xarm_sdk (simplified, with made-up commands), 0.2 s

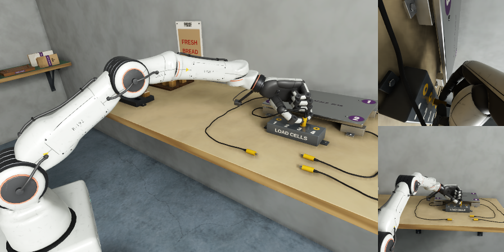R 910 -97 55, 2 -83 -55, 100 1 1, 0, tips 22 53 154, 26 80 157, 9 64 89, -14 61 79, -31 60 72. Camera 235 -638 475, 36 81 -45, 89 -45 -9
arm.set_servo_cartesian([910.3, -96.8, 55.2, 178.9, 56.6, 89.8])
arm.set_gripper_position(0)
arm.move_thumb(21.6, 52.9, 154.1)
arm.move_index(25.7, 80.2, 157.4)
arm.move_middle(9.2, 63.9, 88.9)
arm.move_ring(-14.4, 61.1, 79.4)
arm.move_little(-31.5, 59.8, 72.0)

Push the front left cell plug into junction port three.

arm.set_servo_cartesian([910.5, -98.6, 57.5, 178.7, 56.5, 89.5])
arm.move_thumb(27.6, 72.9, 143.1)
arm.move_index(30.7, 60.2, 144.4)
arm.move_middle(9.2, 62.9, 93.0)
arm.move_ring(-14.4, 60.1, 81.4)
arm.move_little(-30.5, 58.8, 74.0)
